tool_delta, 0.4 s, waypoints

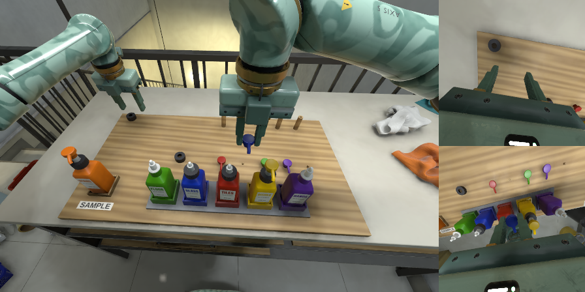R 57 257 234, 0 100 0, 100 0 -7, 23. L -283 357 467, 2 100 9, 99 -1 -12, 56. Base. Head 2 50. Camera 465, 0 77 64, 100 0 0

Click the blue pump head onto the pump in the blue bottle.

R465406485500500500489 L533447542505503463500 B500500500
